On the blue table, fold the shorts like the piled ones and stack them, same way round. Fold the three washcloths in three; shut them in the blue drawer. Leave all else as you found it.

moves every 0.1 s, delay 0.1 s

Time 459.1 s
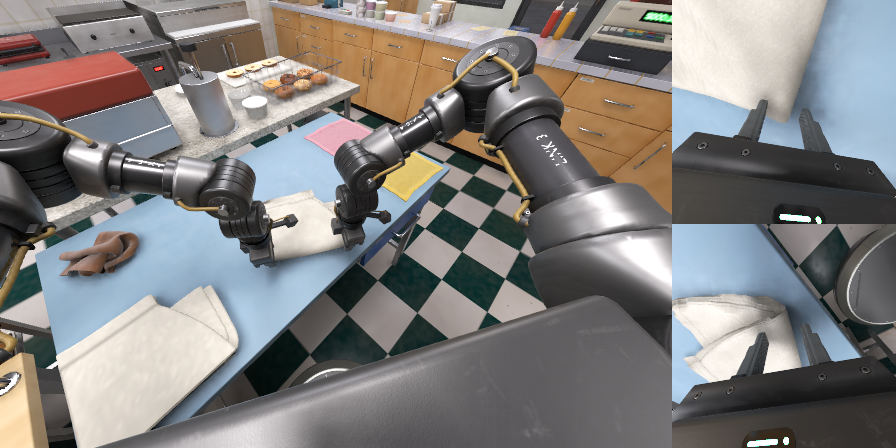C552 R508639344492598518526519405046e561537346 L456640331499598520525520405046e405542308 E486552

R500510501 L500510501
hold
R500501500
hold
hold
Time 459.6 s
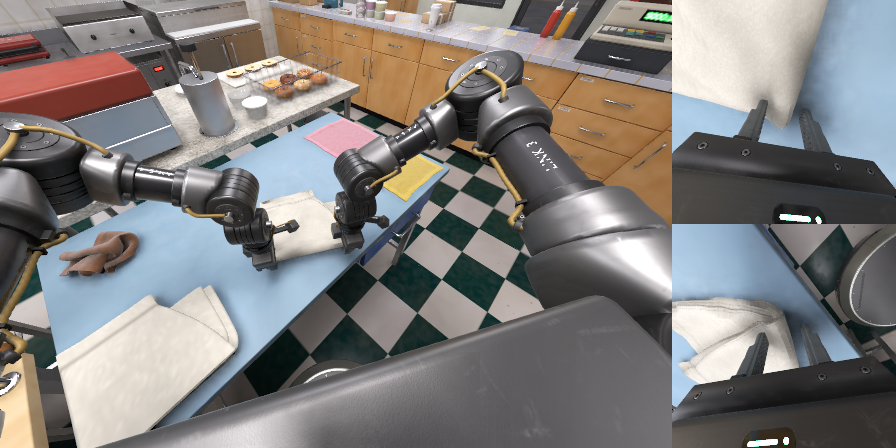C552 R508643344492598518525520405046e561539347 L456643331498598521524521405046e406544309 E486552

hold
R500500501501500500495 L500500501501500500496
R499500502501500501490 L500500502501500500491
R499500503501500501500 L499500503
R499500503501500500494 L499500503501500500495
R500500503502500500500 L499500503
R499500502502500500494 L499500503502500500494
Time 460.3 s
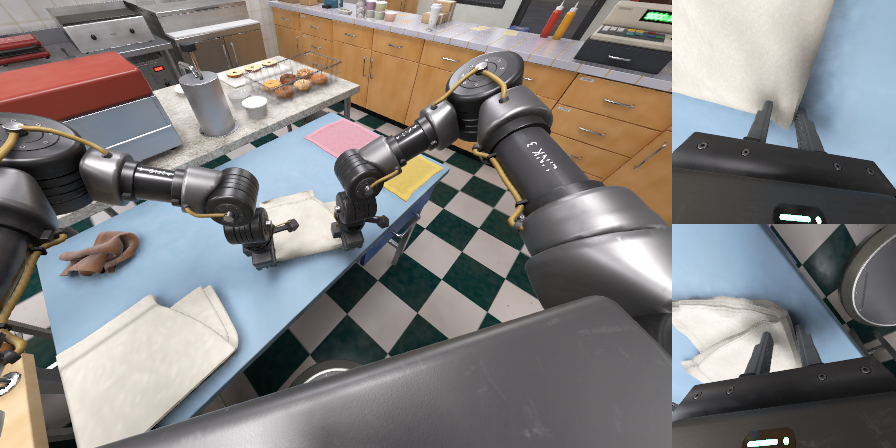C552 R507643345491597521525522406032e561539347 L455643332498597523524523406032e405544308 E486552

R499500502502500501500 L499500503502500501500
R499500503503500501495 L499501502503500501496
R500500503504500501500 L499501503504500501500e504496501
R500500503505500501495 L499501503505500501494e503499501
R499500503506500502500 L499500503506500502500
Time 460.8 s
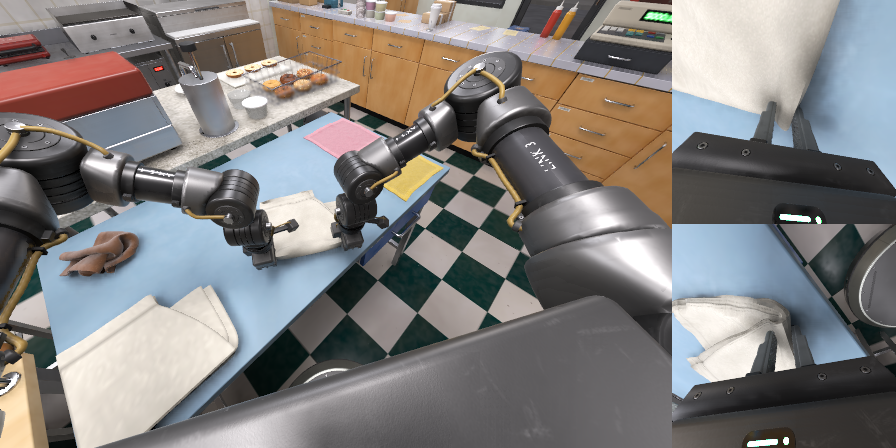C552 R507643347490596525525527407017e560540347 L455643333497596527524527407018e406543309 E486552

R499500504507500502495 L500500503507500502494
R499501503508500502500 L499501503508500502500
R499501503509500502500 L499501503509500502500
L499501502506500502493
R499500501503500501500 L500501501503500501493
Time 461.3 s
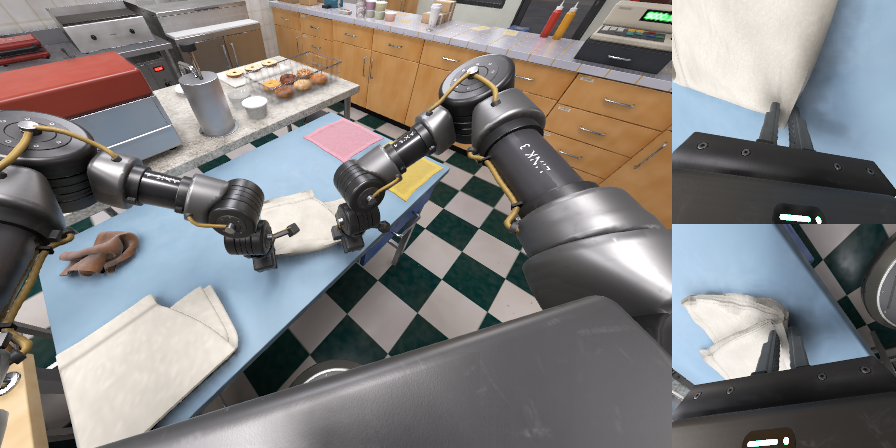C552 R507643348487592537524539411013e558541347 L455642335494592539523540411011e409544310 E486552

R500500501
L499502501500500500503
hold
hold
L500500500
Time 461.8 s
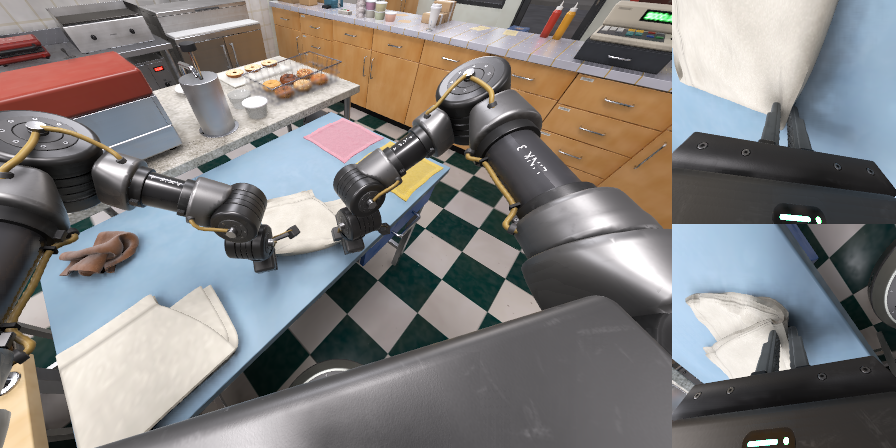C552 R507643348486591538524540412013e558541347 L455642335493591541523541412015e409544310 E486552

hold
R500500500
hold
hold
R500500500500500500493 L500500500500500500493
R500500500500500500493 L500500500500500500493
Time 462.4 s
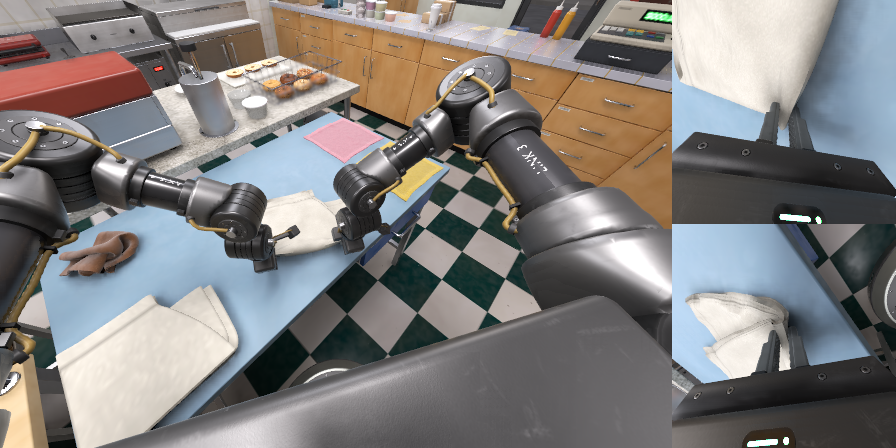C552 R507643348486591538524540412010e558541347 L455642335493591540523541412015e409544310 E486552

R500500500500500500495 L500500500500500500493
L500501500500500500494
L500502501500500500495
L500502501500500500495
hold
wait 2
